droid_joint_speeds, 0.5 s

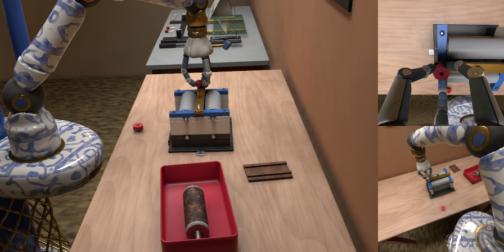R joints -35 32 15 78 -9 71 150, 435 368 149, 0 0 -100, -16 -99 0, 27, tips 0 -21 146, 22 9 146, -14 14 146. Torso joints 467. Base. Camera 934 -811 627, -38 81 -44, 92 39 -6

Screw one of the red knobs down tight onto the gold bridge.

[0.00, -0.04, 0.01, -0.06, 0.01, 0.10, -0.03, 0.74, -0.001, -0.033, 0.008, 0.037, 0.015, 0.014, -0.033, 0.025, 0.014, 0.000, 0.000, 0.000, 0.000]
